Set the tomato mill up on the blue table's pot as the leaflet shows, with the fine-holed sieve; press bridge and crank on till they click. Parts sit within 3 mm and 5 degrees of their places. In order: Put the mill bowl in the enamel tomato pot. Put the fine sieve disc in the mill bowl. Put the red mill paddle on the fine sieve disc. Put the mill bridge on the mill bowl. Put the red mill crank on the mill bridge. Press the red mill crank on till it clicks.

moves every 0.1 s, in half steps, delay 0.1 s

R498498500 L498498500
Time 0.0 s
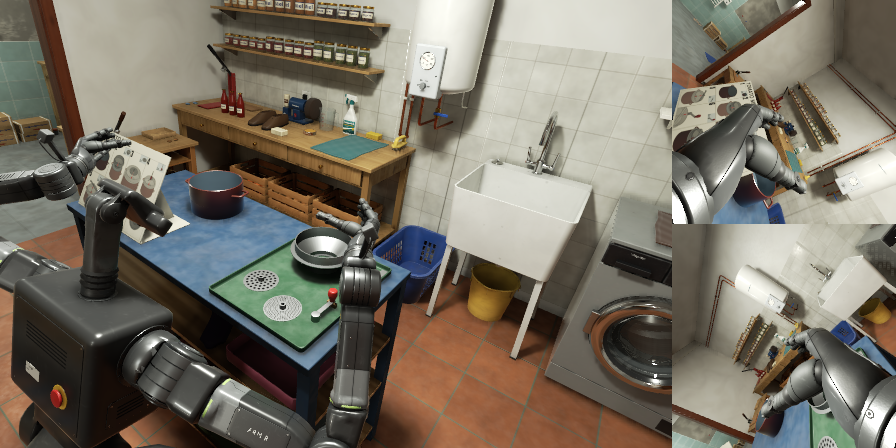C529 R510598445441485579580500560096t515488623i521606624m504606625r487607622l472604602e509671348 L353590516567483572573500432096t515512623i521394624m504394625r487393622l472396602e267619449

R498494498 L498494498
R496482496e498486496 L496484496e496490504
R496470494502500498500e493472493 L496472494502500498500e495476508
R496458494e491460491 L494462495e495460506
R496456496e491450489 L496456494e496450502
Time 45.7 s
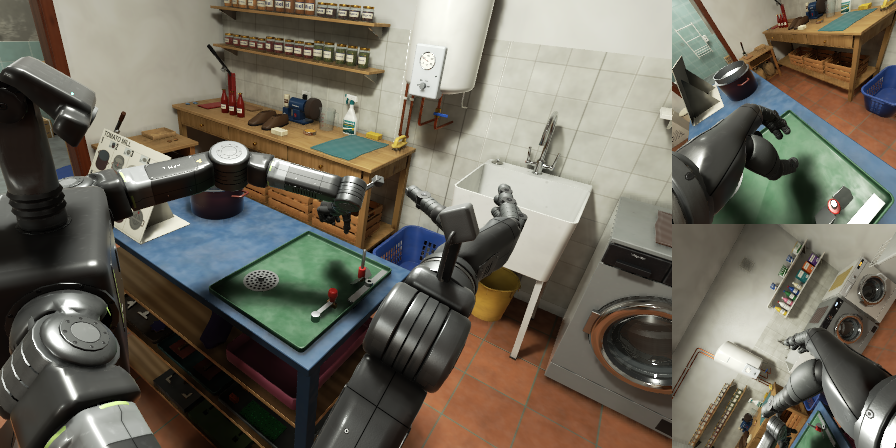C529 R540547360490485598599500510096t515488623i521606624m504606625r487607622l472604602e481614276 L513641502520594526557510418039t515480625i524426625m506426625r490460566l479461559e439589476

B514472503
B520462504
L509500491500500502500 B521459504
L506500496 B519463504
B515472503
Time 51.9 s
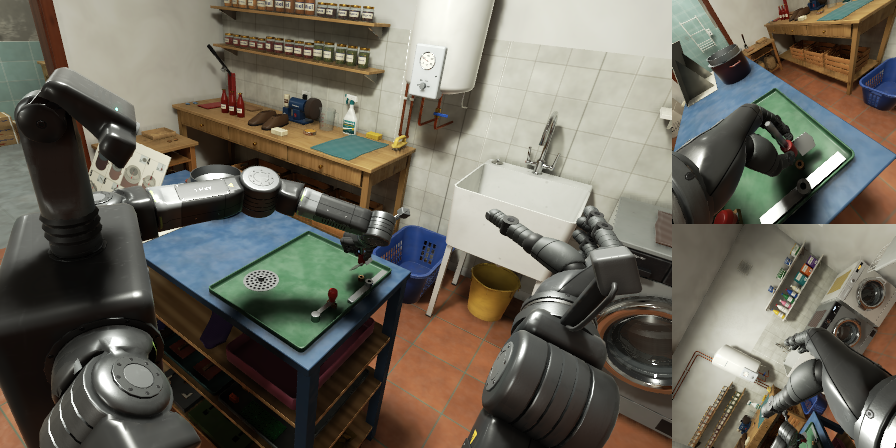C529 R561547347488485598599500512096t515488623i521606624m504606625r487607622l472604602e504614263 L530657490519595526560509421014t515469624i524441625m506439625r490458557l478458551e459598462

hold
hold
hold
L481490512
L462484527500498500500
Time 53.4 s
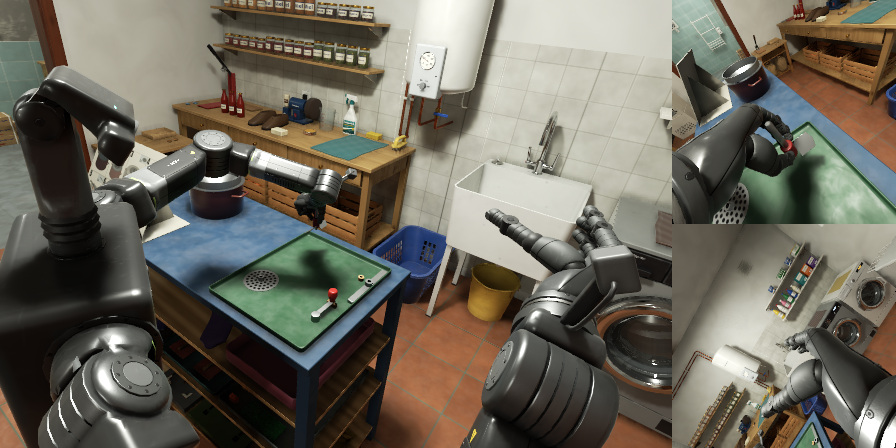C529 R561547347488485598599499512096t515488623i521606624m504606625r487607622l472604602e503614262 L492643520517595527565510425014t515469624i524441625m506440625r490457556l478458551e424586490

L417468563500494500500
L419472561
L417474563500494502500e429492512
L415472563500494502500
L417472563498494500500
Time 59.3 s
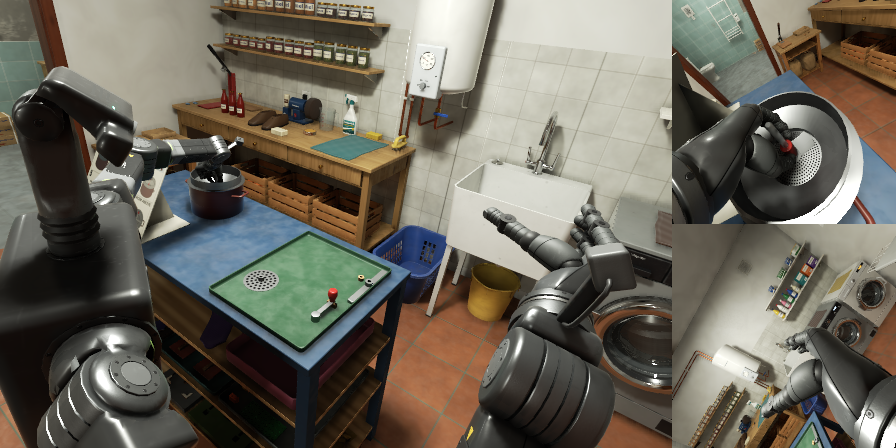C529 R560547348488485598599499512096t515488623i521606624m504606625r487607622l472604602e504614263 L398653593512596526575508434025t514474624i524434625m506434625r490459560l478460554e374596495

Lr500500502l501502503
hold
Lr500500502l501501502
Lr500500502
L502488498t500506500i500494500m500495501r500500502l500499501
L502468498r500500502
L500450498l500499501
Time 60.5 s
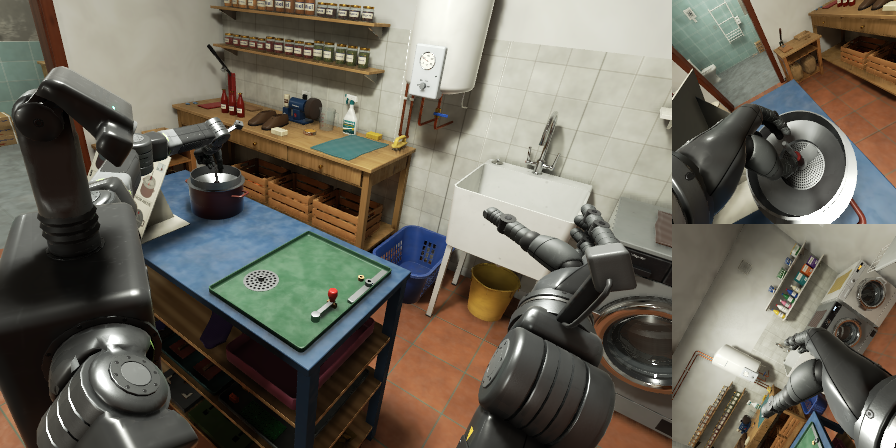C529 R560547348488485598599499512096t515488623i521606624m504606625r487607622l472604602e504614263 L398636593512596526575509434037t515479624i524427625m507427626r490459566l479461559e373593495

L545454462500506500500
L568472444498514500500
L577490436496522502500
L579498435496530500500
L577504436496534500500
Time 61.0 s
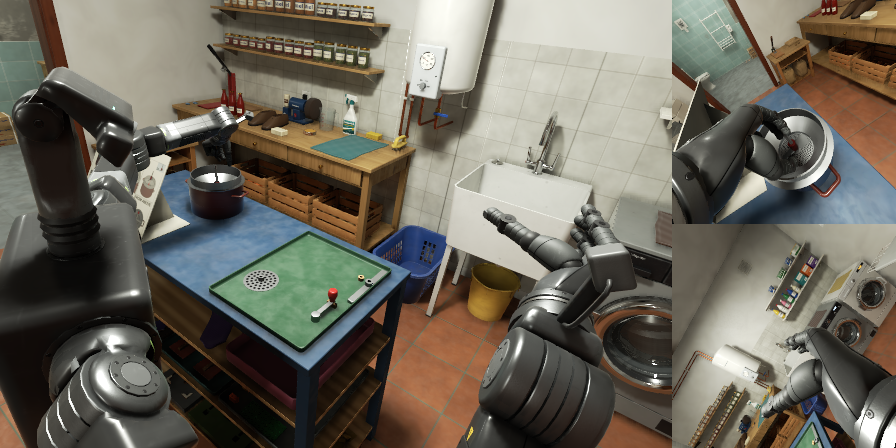C529 R560547348488485598599499512096t515488623i521606624m504606625r487607622l472604602e504614263 L411626583513596524568509427037t515479624i524427625m507427626r490459566l479461559e369591494

L575508438496536500500
L573510440496536502500
L573510440496538502500
L573510440498538502500
L572512442498536502500
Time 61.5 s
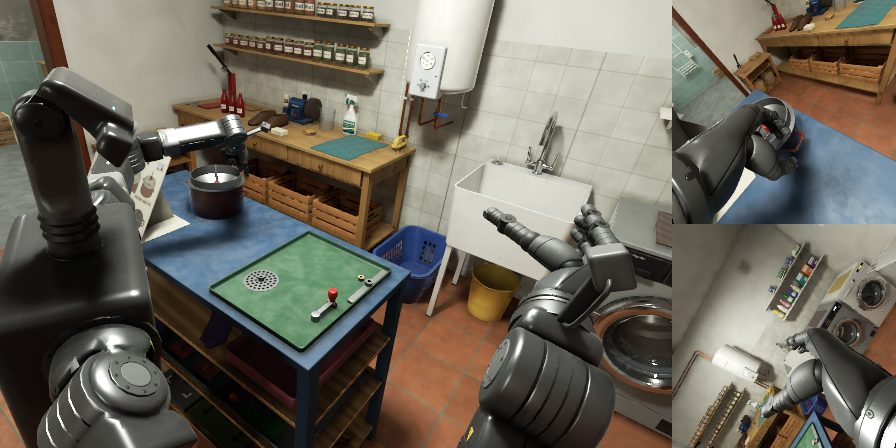C529 R560547348488485598599499512096t515488623i521606624m504606625r487607622l472604602e504614263 L432629566518597516540508409037t515479624i524427625m507427626r490459566l479461559e366593493

L574514442496536502500e510490499
L573512440496536502500
L572510442498536500500
L572516442498536502500
L572516442498536502500
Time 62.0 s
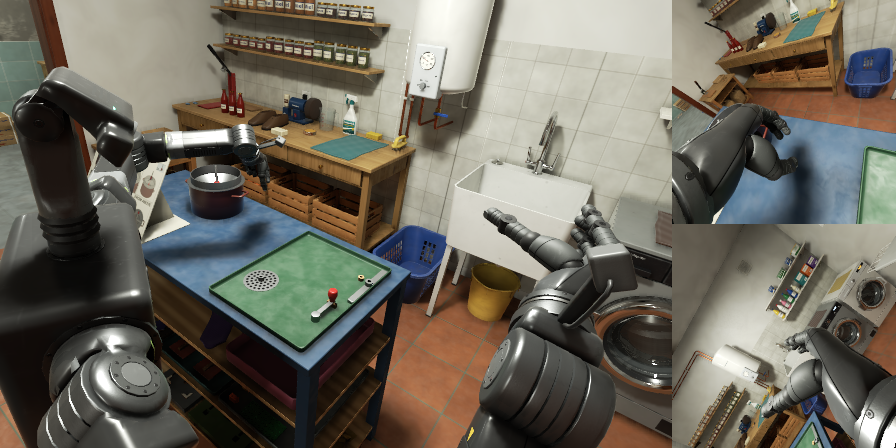C529 R561547348488485598599499512096t515488623i521606624m504606625r487607622l472604602e504614263 L450632551519598509510507401037t515479624i524427625m507427626r490459566l479461559e369591494

L573514440498536502500
L572516442498536502500
L572516442498536502500e537486505
L570516442500536502500e541484505
L572516442500536502500e545488504
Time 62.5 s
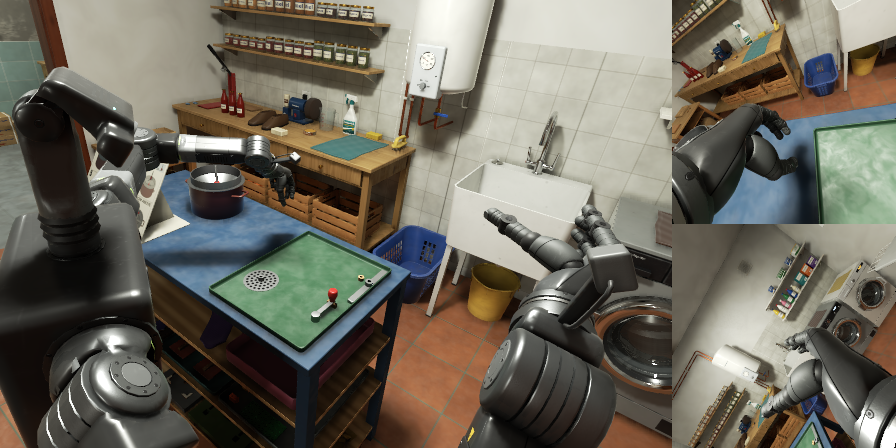C529 R561547348488485598599500512096t515488623i521606624m504606625r487607622l472604602e504614263 L472638533518598500473505404037t515479624i524427625m507427626r490459566l479461559e378589495

L570518442500536504500e548492504
L572518442500536502500e550490502
L572518442500536502500
L570518442500536502500
L570518442500536502500
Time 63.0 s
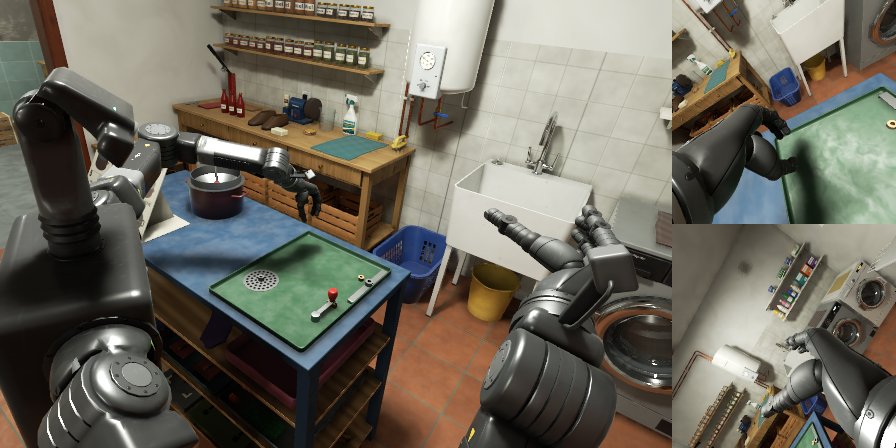C529 R561547348488485598599500512096t515488623i521606624m504606625r487607622l472604602e504614263 L491643517513599495442504419037t515479624i524427625m507427626r490459566l479461559e391586496

L570520442500536502500
L570522442502536502500
L570522442502536502500e567502489
L570522442502536502500e569500484
L571524440502536502500e571508482
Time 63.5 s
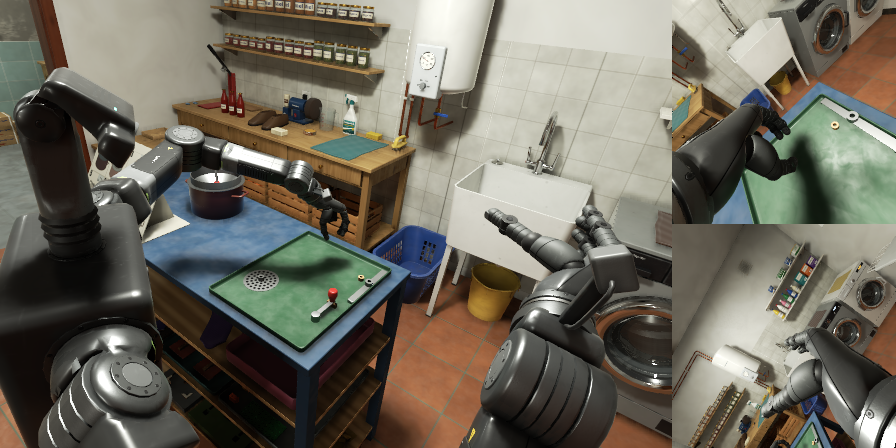C529 R561547348488485598599500512096t515488623i521606624m504606625r487607622l472604602e504614263 L511649502508599492418502443037t515479624i524427625m507427626r490459566l479461559e408587494

L573526440502532502500e574514476
L573530438502528500500e580518471
L568534442502522500500
L558534451500514500500
L539534467500506498500
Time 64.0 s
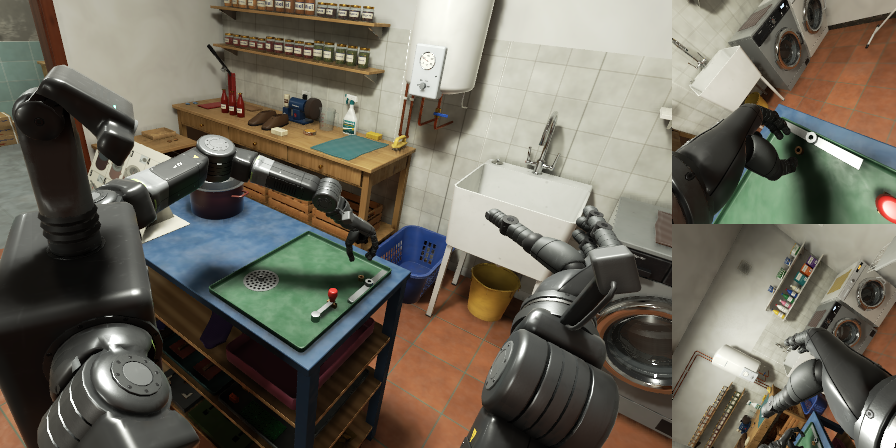C529 R561547347488485598599500512096t515488623i521606624m504606625r487607622l472604602e503614262 L531658485504600492405501468037t515479624i524427625m507427626r490459566l479461559e429590488

L519534482
L505526494
L500512500500500500500
L498500500
hold
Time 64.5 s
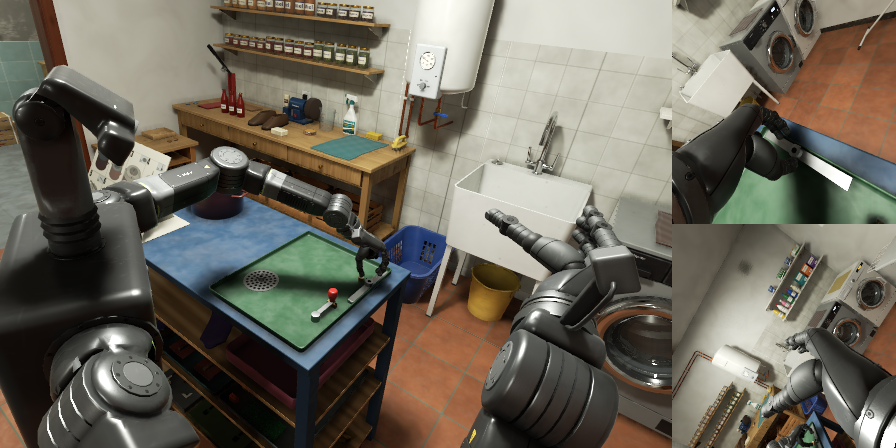C529 R561547347488485598599500512096t515488623i521606624m504606625r487607622l472604602e503614262 L537665480504600492404501471037t515479624i524427625m507427626r490459566l479461559e436596484

hold
hold
hold
L494498504
hold
hold
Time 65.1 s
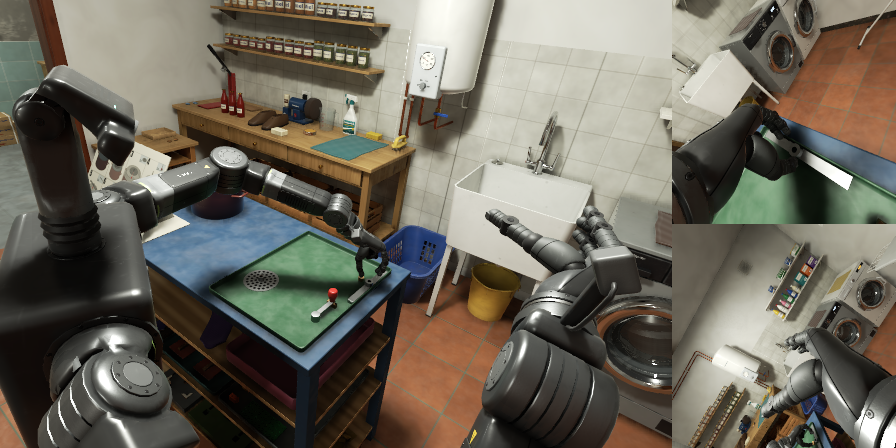C529 R561547347488485598599500512096t515488623i521606624m504606625r487607622l472604602e503614262 L536665480504600492404501471037t515479624i524427625m507427626r490459566l479461559e435595484

hold
L498510500500500498500
L500522502
L500526502
L500524500
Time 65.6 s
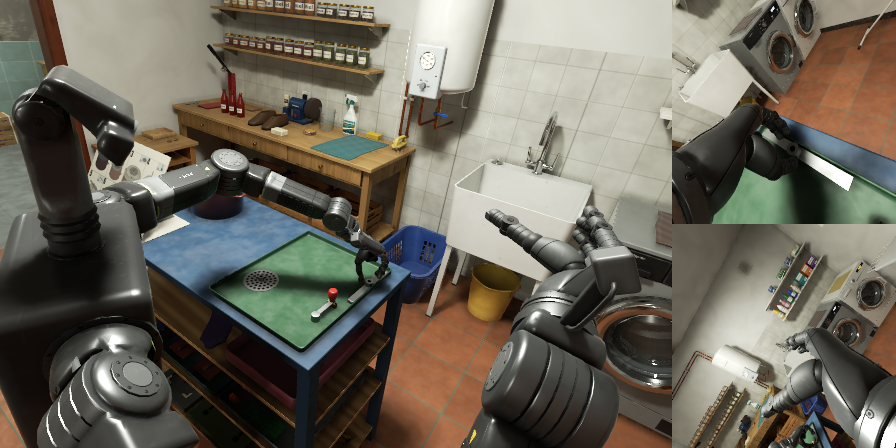C529 R561547347488485598599500512096t515488623i521606624m504606625r487607622l472604602e503614262 L537669481504600492404502471037t515479624i524427625m507427626r490459566l479461559e435597484

L498522500
L498520500e506504496
L498510502
hold
L496502500
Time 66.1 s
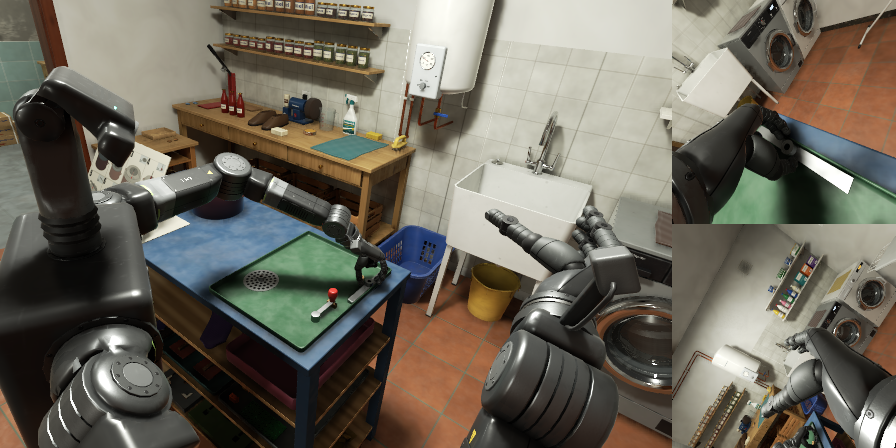C529 R561547347488485598599500512096t515488623i521606624m504606625r487607622l472604602e503614262 L537673481505600492404502471037t515479624i524427625m507428625r490459566l479461559e437599483

hold
Lt500497500i500503500m500502500
Lt500495500i500505500m500504500
Lt500495500i500505500m500504500
L498498500t500496500i500505500m500504500
Lt500496500i500505500m500504500
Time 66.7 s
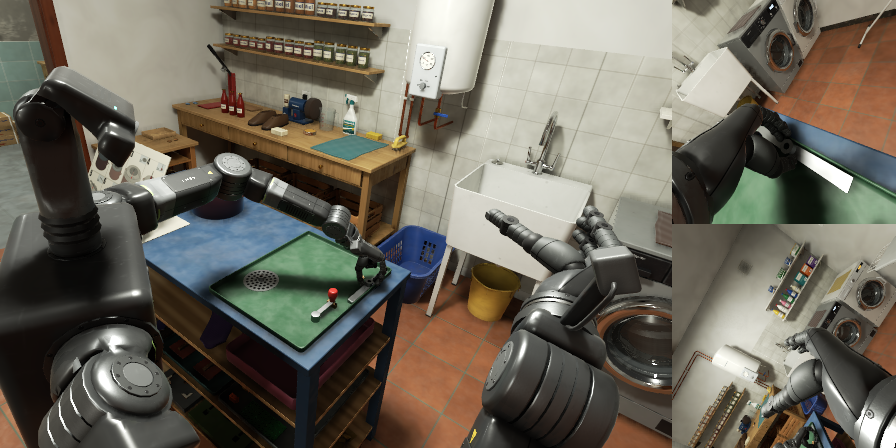C529 R561547347488485598599500512096t515488623i521606624m504606625r487607622l472604602e503614262 L537674481504600492404502471028t515475624i524432625m506432625r490459566l479461559e437599483

Lt500496500i500505500m500504500
Lt500496500i500506500m500504501
Lt500501500i500506500m500504501
Li500507500m500505500
Lt500494499i499504499m500503499
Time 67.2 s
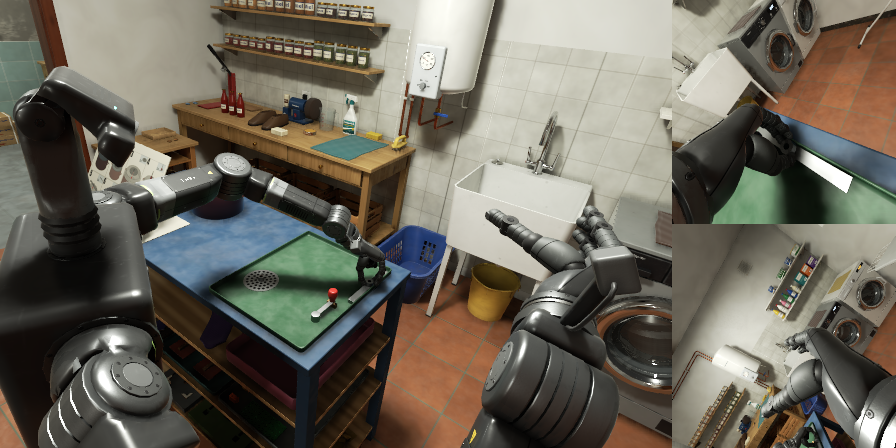C529 R561547347488485598599500512096t515488623i521606624m504606625r487607622l472604602e503614262 L537673480505600492404502471020t515472625i524438626m506438626r490459566l479461559e437599483

Lt501482495i498508497m499506497r500500498l500499498
Lt503472490i497512495m499510495r500500497l501500497
L496498502t503472489i497515494m499513493l501500497
L496484502i497516494m500515493r500500497l501499498
L496468502r499500497l500500498
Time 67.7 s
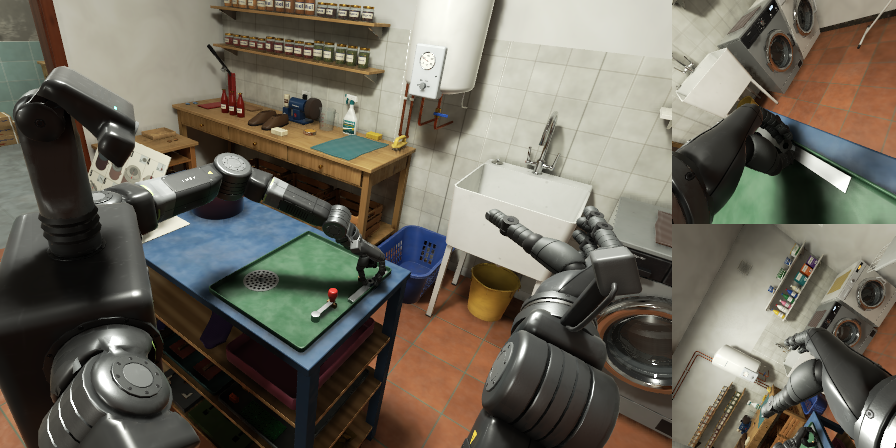C529 R561547347488485598599500512096t515488623i521606624m504606625r487607622l472604602e503614262 L537673480504600492404502471014t516468624i524439626m506438625r491460563l479461556e437599483

L498452502l500500498
L496450500i498513495r500500497l500500498
L492454503
L490464505r500499497l500499498
L493478507
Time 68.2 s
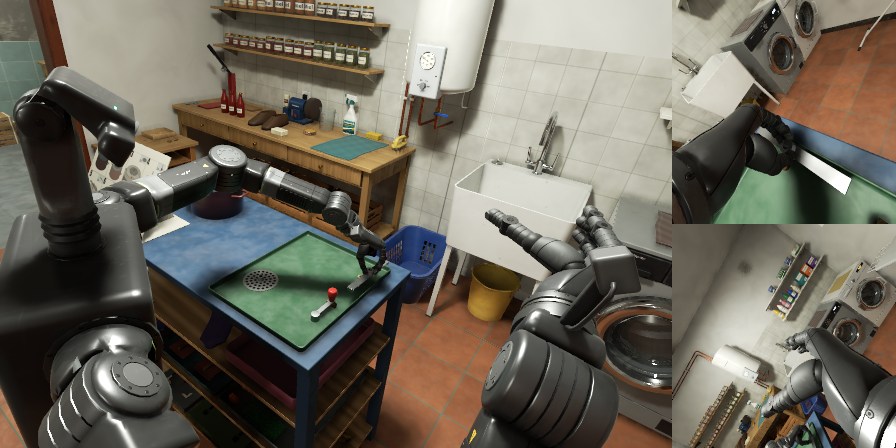C529 R561547347488485598599500512096t515488623i521606624m504606625r487607622l472604602e503614262 L536663481504600492404502471014t516468624i525441625m507438625r490460559l479460553e434595485

hold
Lr500499499l500499499
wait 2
Lr499499499
L492488503
L485472511500498500500
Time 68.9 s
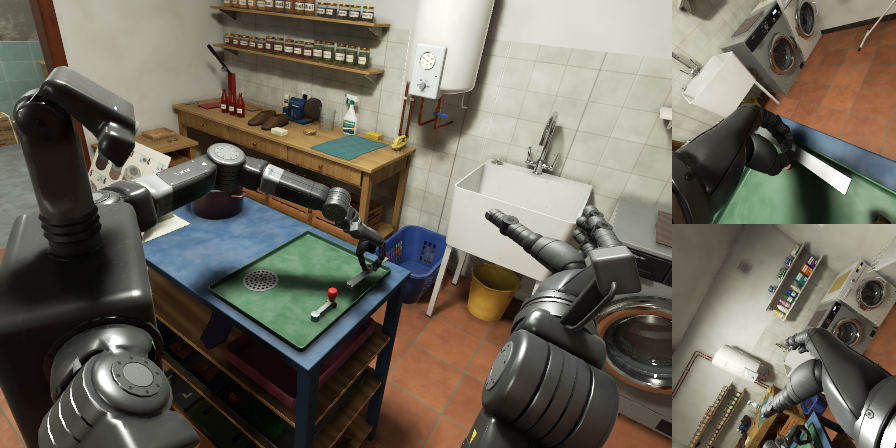C529 R561547347488485598599500512096t515488623i521606624m504606625r487607622l472604602e503614262 L535661482504600492404502471014t516468624i525441625m507438625r490458556l478459551e433594485

L468456527500494500500e465476517
L445450543500490498500e446470526
L428454556500484500500e430472530
L421456563498476500500e426474526
L419462565498470500500e424478522
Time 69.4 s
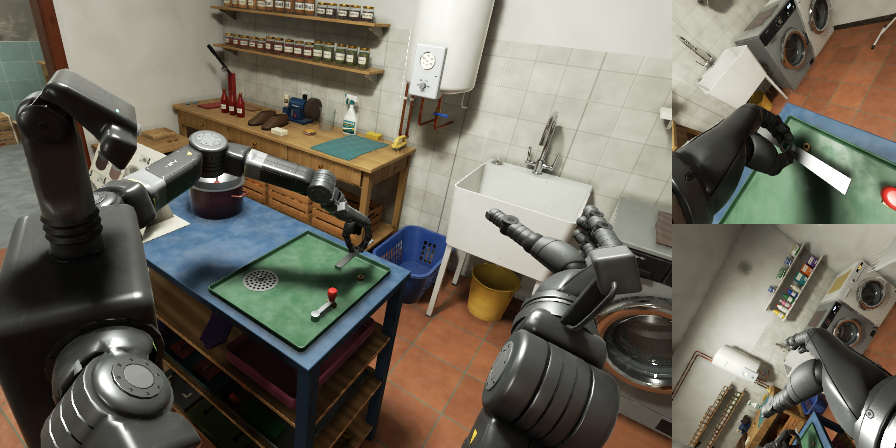C529 R561547347488485598599499512096t515488623i521606624m504606625r487607622l472604602e504614263 L523650492506600493408502462014t516468624i525441625m507438625r489457556l478459551e422588490

L417468565500468500500e425484518
L419470565500466500500
L419472565500464500500
L417472565500464500500
L415474565500466500500
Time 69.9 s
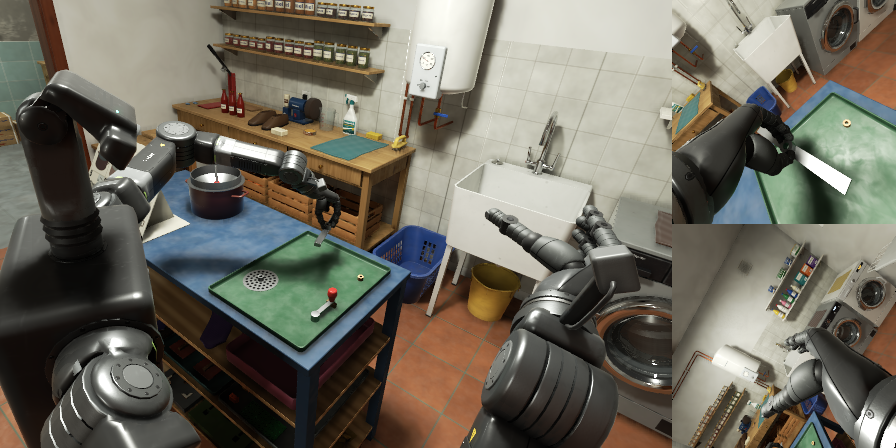C529 R561547348488485598599500512096t515488623i521606624m504606625r487607622l472604602e504615263 L501642510509599495424503435014t516468624i525441625m507438625r489457556l478459551e401584495

L417474565500466500500e440502503
L417476565500464500500e440498499
L417478565500464502500
L415480565500466502500m498516492
L417476567500466500500
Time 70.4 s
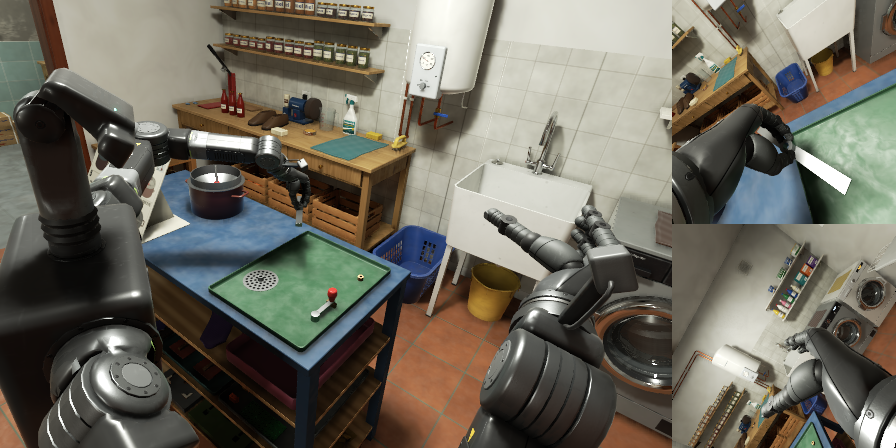C529 R561547348488485598599499512096t515488623i521606624m504606625r487607622l472604602e504615263 L479636527510599498450503414014t516468624i525441625m507438625r489457556l478459551e384585496

L417478567500464500500
L417480565500464500500
L417480565500464500500
L419482565500466502500
L419482565502466502500e477502494
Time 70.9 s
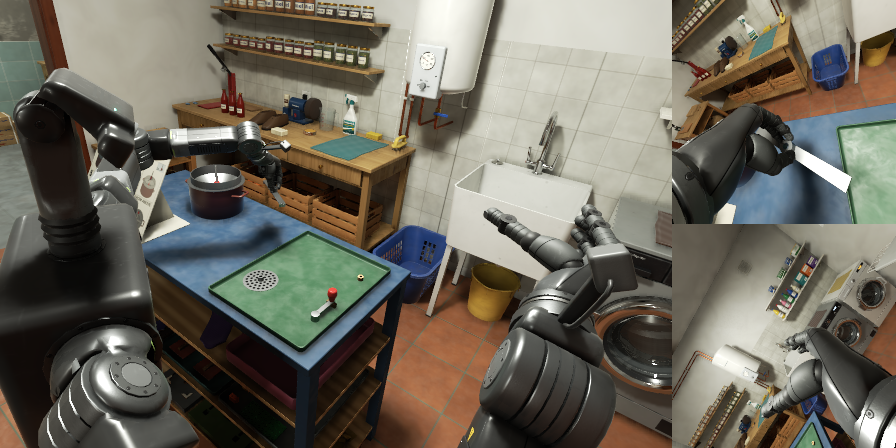C529 R561547348488485598599499512096t515488623i521606624m504606625r487607622l472604602e504614263 L456631546511599501481503402014t516468624i525441625m506438625r489457556l478459551e372590494

L417482565502464500500
L419482565502464500500
L417484565500466502500
L417484567500466502500
L419486565500464500500
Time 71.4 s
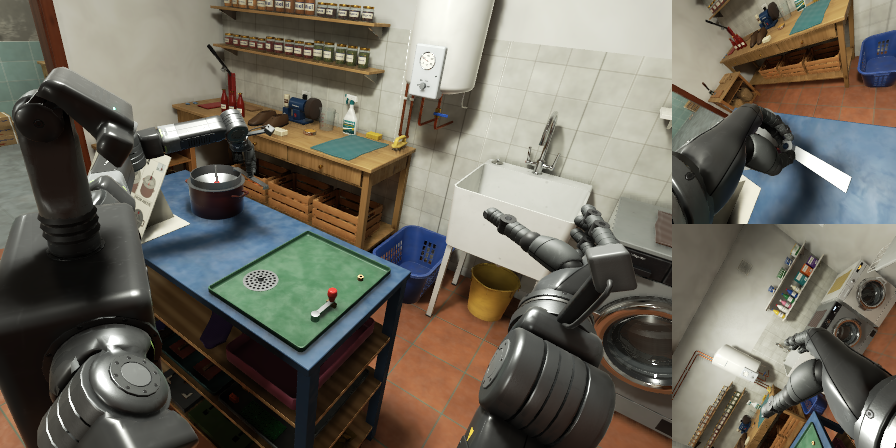C529 R561547348488485598599499512096t515488623i521606624m504606625r487607622l472604602e504614263 L436627562510599504510503401014t516468624i525441625m506438625r489457556l478459551e367591493

L419486565502464500500
L419488567502466502500
L419490567502468502500
L423492562502474502500e522486504
L430496556502482500500e520486502
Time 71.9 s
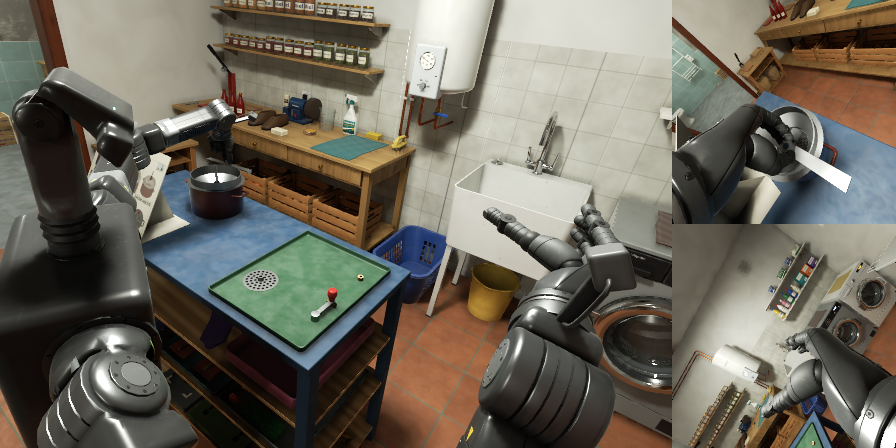C529 R560547348488485598599499512096t515488623i521606624m504606625r487607622l472604602e504614263 L411625582508599507544503410014t516468624i525441625m506438625r489457556l478459551e370590494

L442500547502488500500e522490504
L453506536e521498506
L470514524502498502500e514502505
L485522511e504504504
L496520502
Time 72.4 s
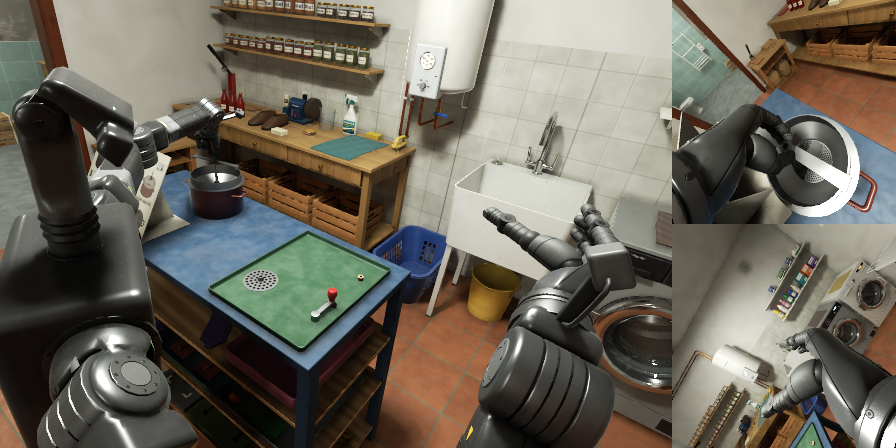C529 R560547348488485598599499512096t515488623i521606624m504606625r487607622l472604602e504614263 L398628593507599508550504414014t516468624i525441625m506438625r489457556l478459551e375588495

hold
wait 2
L502496498
hold
L502496500502502494500
L502498500501504490500
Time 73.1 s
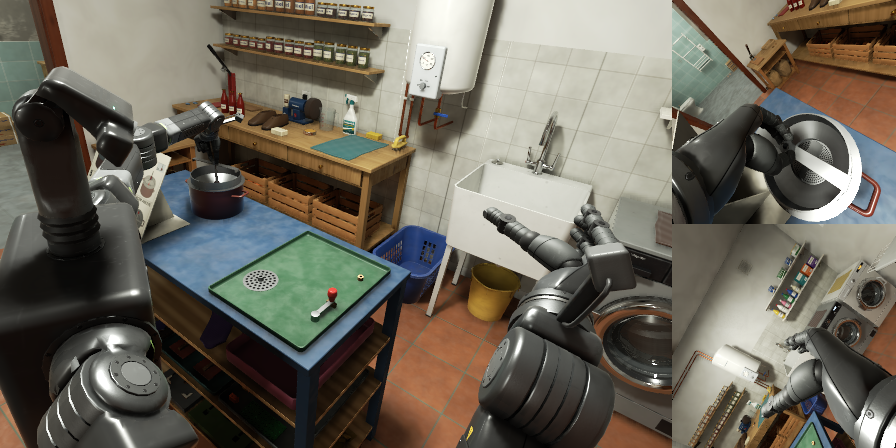C529 R560547348488485598599499512096t515488623i521606624m504606625r487607622l472604602e504614263 L398630593507599509550504414014t516468624i525441625m506438625r489457556l478459551e375589495

L500504500501504492500
L500512500502502494500
L500518498
L500520498
L500520498
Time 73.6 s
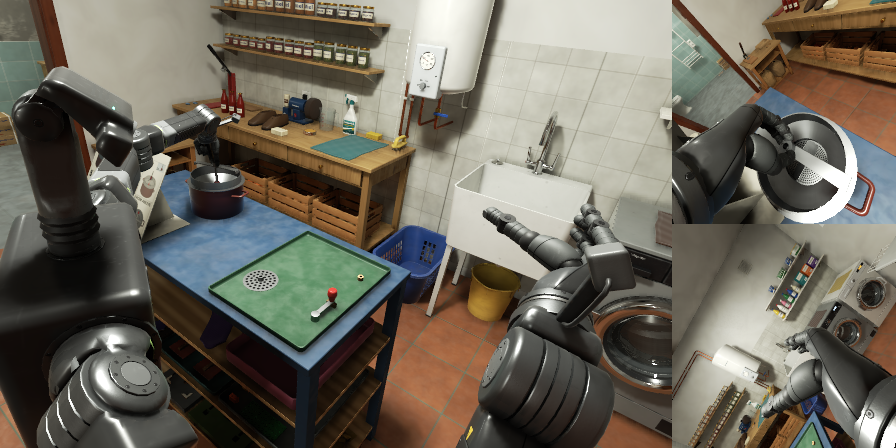C529 R560547348488485598599499512096t515488623i521606624m504606625r487607622l472604602e504614263 L398633594514599510548502413014t516468624i525441625m506438625r489457556l478459551e372591494

L500518498
L500516498
L500516498
hold
hold
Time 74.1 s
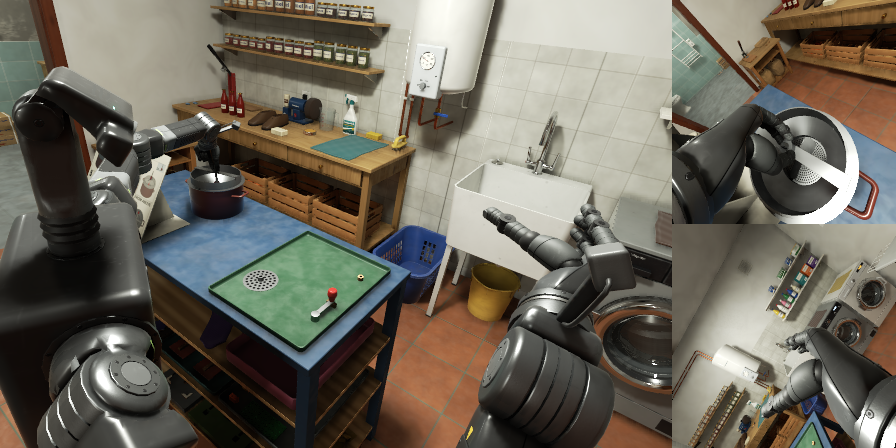C529 R560547348488485598599499512096t515488623i521606624m504606625r487607622l472604602e504614263 L398639594513599510549502413014t516468624i525441625m506438625r489457556l478459551e371592494

L500498498
hold
L500500498
L500506498
L500514498
L500522498498500500500
L500528500m500514494
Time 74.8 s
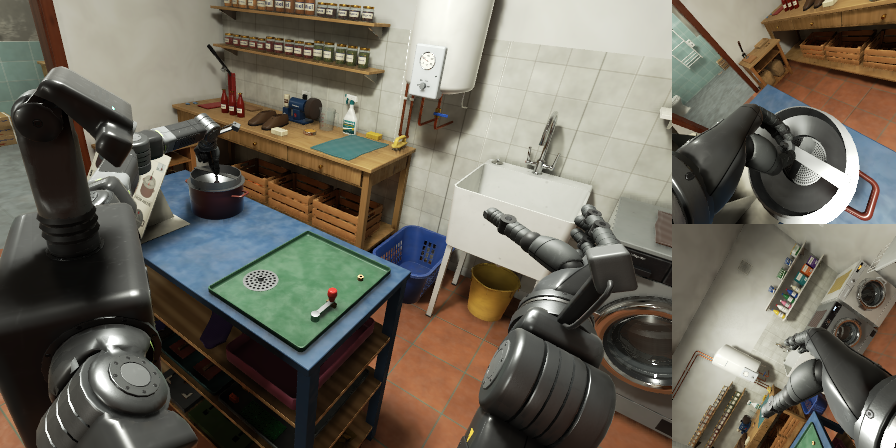C529 R560547347488485598599499512096t515488623i521606624m504606625r487607622l472604602e504614263 L398639594514599510548503412013t516468624i525441625m506439624r489457556l478459551e371593494

L500532500
L500532500
Lt502474490m499514496
L500530502
L500522502
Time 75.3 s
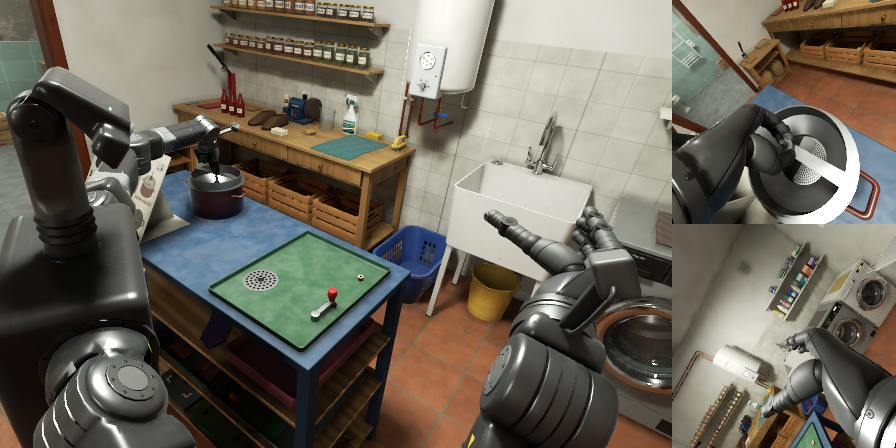C529 R560547346488485598599499512096t515488623i521606624m504606625r487607622l472604602e504614263 L398640593514598511548503412014t516467624i525440625m507438623r489457556l478459551e372593494

L500512502
L500504500
L502496500
L502490500
L502486498
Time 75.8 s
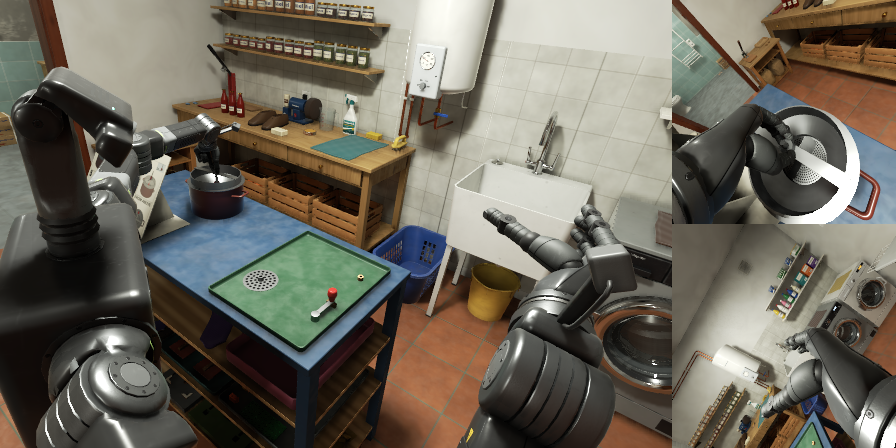C529 R560547348488485598599499512096t515488623i521606624m504606625r487607622l472604602e504614262 L398639594513599509548502413014t516468624i525441625m507438625r489457556l478459551e372593494

L502486498
hold
Lt503473489m499515493
hold
R502500496
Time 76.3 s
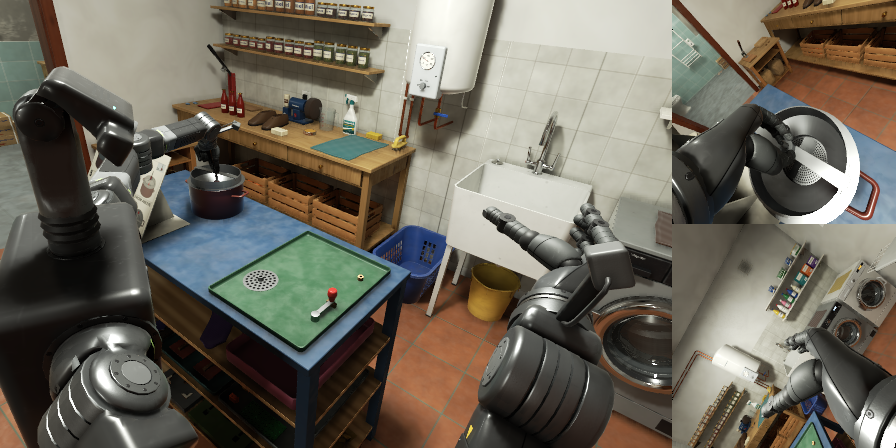C529 R560547348488485598599499512096t515488623i521606624m504606625r487607622l472604602e504614262 L398638594513599509548501412014t516468624i525441625m507438625r489457556l478459551e372592494

hold
hold
L500492496502500500500
L498496496504500498500
L498500496
L498502496
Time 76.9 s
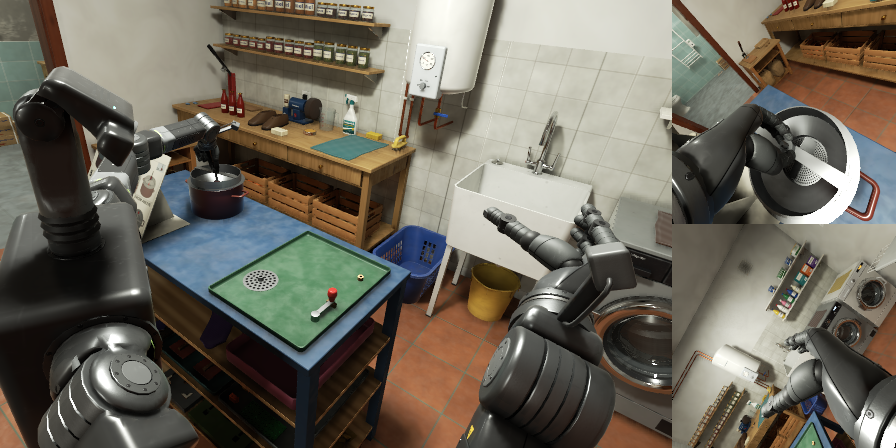C529 R561547348488485598599499512096t515488623i521606624m504606625r487607622l472604602e504614263 L398639594514598511548502413014t516468624i525441625m507438625r489457556l478459551e370593494

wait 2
Lt502478492i497510497m499512495
L500496498t501491498i499504499m500505498
Lt500501500i500499500m500499500
Lt500501500
Lt500501500i500498500m500498500
Lt500501500i500498500m500498500
Lt500504500i500494500m500495500r500500501l500500501
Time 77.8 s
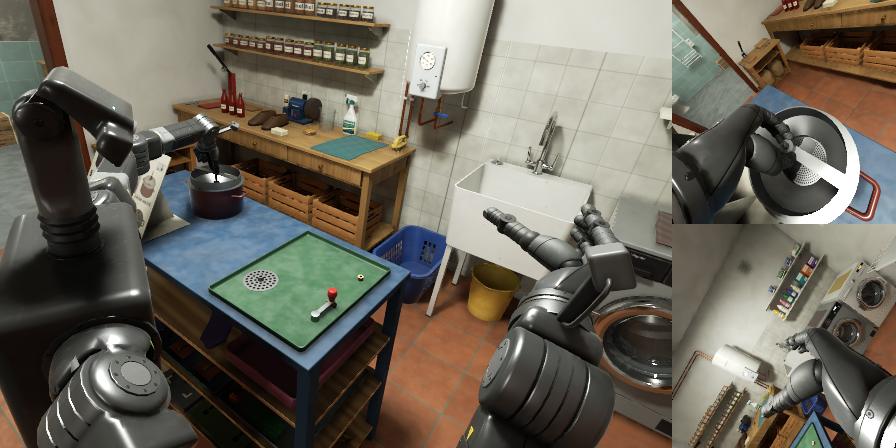C529 R560547348488485598599499512096t515488623i521606624m504606625r487607622l472604602e504614263 L398639594514598511548502413019t516471625i525438626m507436625r489457556l478459551e370593494

Lm500497500r500500503
Lt500502500i499496500r500501503l501502505
Lr500502507l501501503
Ll501502504
Lr500500503l501502503
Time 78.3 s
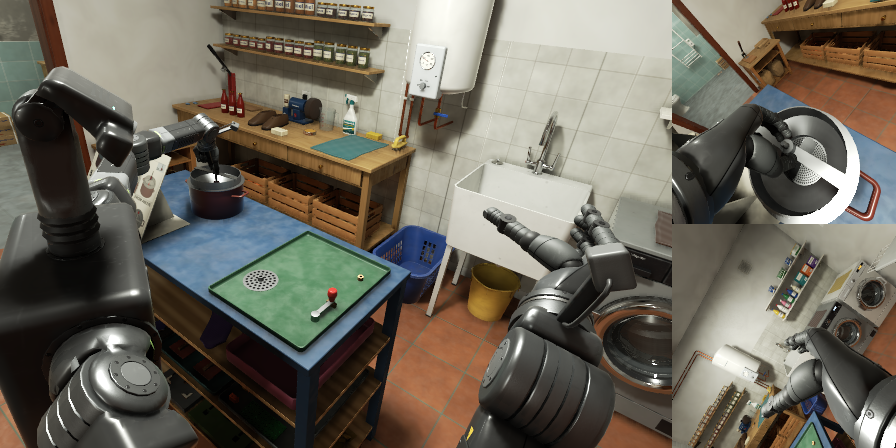C529 R560547348488485598599499512096t515488623i521606624m504606625r487607622l472604602e504614263 L397639594514598511548502413027t516474624i524433626m507432625r490459562l478460555e370593494

Lt499499500r500500502l501501503
Lr500500502
hold
Ll500499501
hold
L502498498l500500501
L504498496
hold
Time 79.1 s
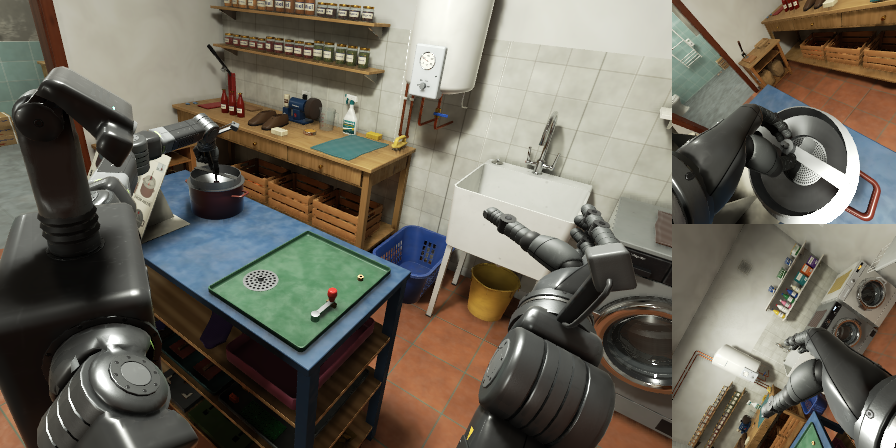C529 R560547348488485598599499512096t515488623i521606624m504606625r487607622l472604602e504614263 L398639594514598511548502413026t515473624i524433626m507432625r490460566l479461559e370593494

hold
hold
L500476498t500505500i500496500m500496500
L504454498t500507500i500493500m500493500
L515444491502500502500
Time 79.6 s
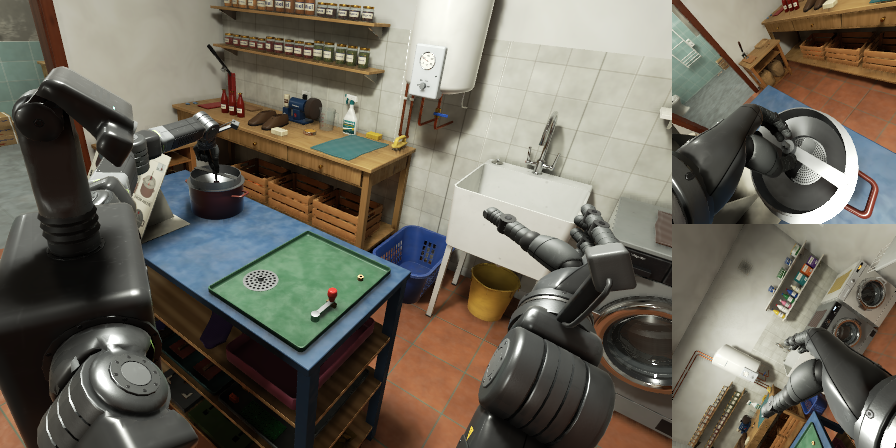C529 R560547348488485598599499512096t515488623i521606624m504606625r487607622l472604602e504614263 L398636593515598511548502413031t515476624i524430626m507430625r490460566l479461560e370593494

L535444481506500502500
L559458463514496501500
L580476449520490500500
L584492445528488498500
L578500446532488495500
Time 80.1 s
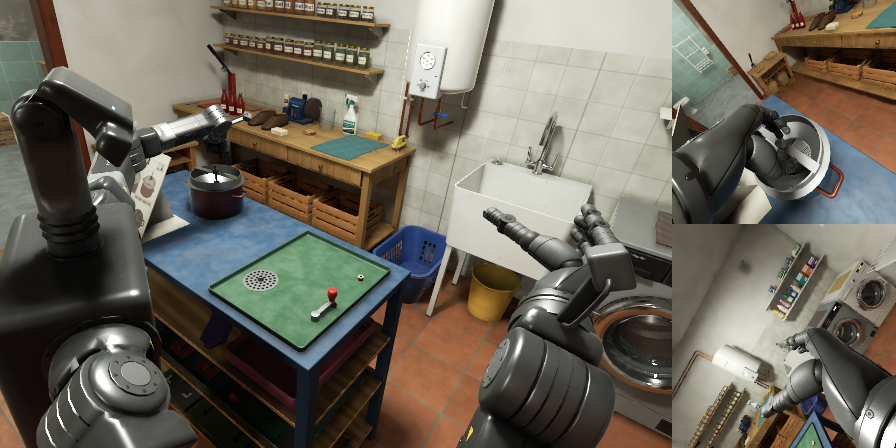C529 R560547348488485598599499512096t515488623i521606624m504606625r487607622l472604602e504614263 L412626586513596523552513416040t515480624i524426626m507425625r490460566l479461560e367592493

L572506444534490493500
L572508444533490489500e506498500
L568510444531490487500e514494503
L568510444531492485500e522494504
L567514440531494481500e529496508
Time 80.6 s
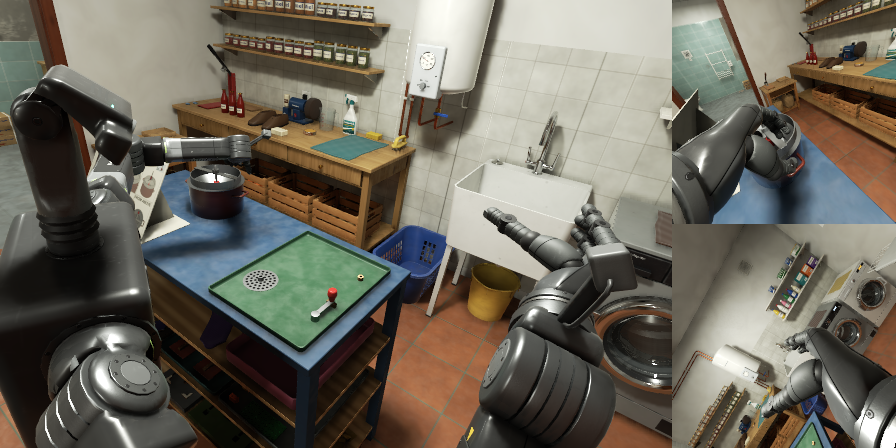C529 R560547348488485598599499512096t515488623i521606624m504606625r487607622l472604602e503614262 L429627573516585551561532428040t515480624i524426626m507425625r490460566l479461560e367593493

L565512441528494478500
L567516438526496476500
L571518434522498474500
L571518430514500475500
L572518428504502476500
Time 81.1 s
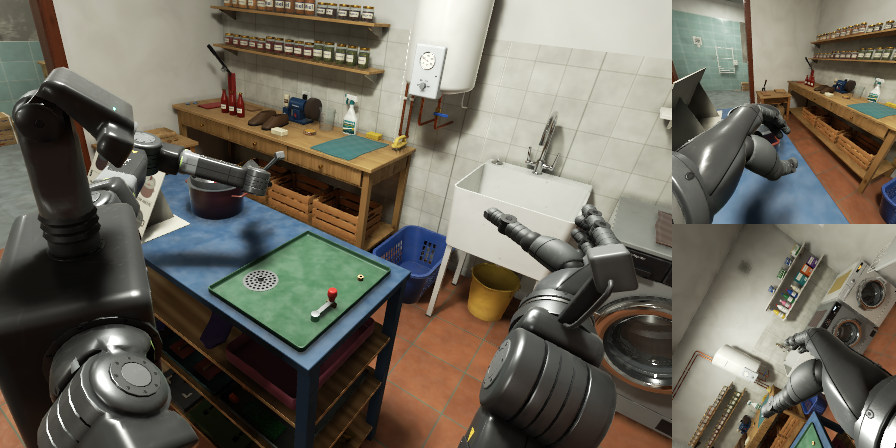C529 R561547348488485598599499512096t515488623i521606624m504606625r487607622l472604602e504614263 L450631555530562572572534440040t515480624i524426626m507425625r490460566l479461560e377592496

L572518426492502479500
L572518424483502483500
L568516426475500490500
L565516431468500499500
L561514435464498505500
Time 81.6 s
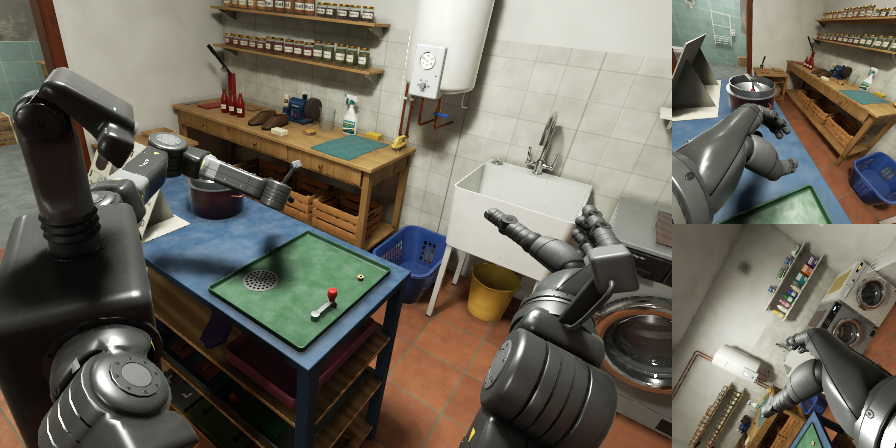C529 R561547347488485598599500512096t515488623i521606624m504606625r487607622l472604602e504614263 L470636535540566564576515437040t515480624i524426626m507425625r490460566l479461560e393593497

L553512440465496509500e569486490
L551514442467494513500e573482486
L549512442467494515500e577484482
L547514442467492517500e576492478
L547514442469490519500e582496471
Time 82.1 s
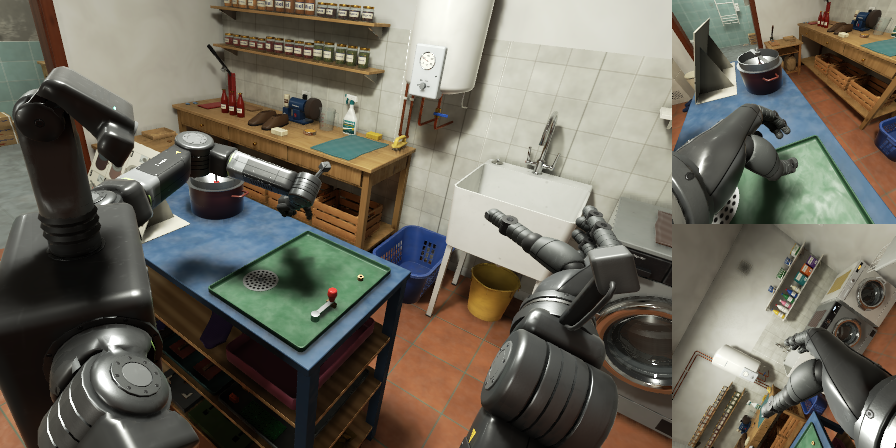C529 R561547347488485598599500512096t515488623i521606624m504606625r487607622l472604602e503614262 L485642518529586541578503438040t515480624i524426626m507425625r490460566l479461560e413590494

L545516440474490520500
L543518438474490522500e587502459
L545522436476488524500e594488444
Re498498496 L545524434480488524500e597484432
L545526430484490521500e588490427
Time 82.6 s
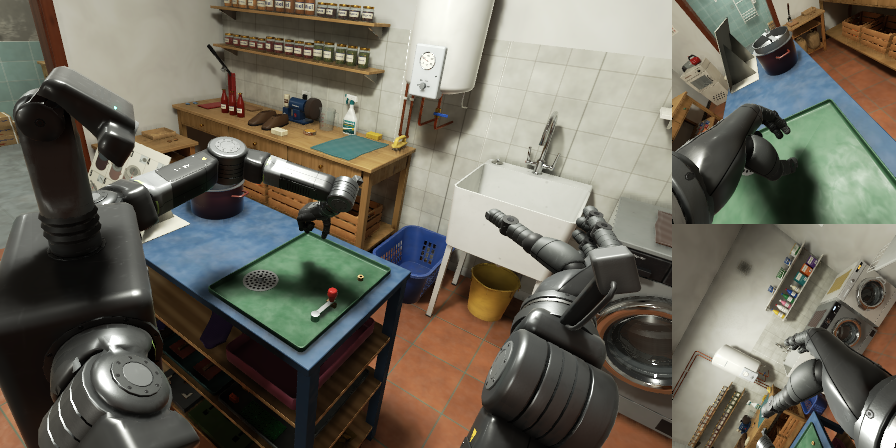C529 R561547348488485598599500512096t515488623i521606624m504606625r487607622l472604602e503614262 L497648500506598520584506446040t515480624i524426626m507425625r490460566l479461560e436589483

L537530435489494515500e575504434
L526530450495496508500e552506448
L512530471
L501516488498500500500
hold
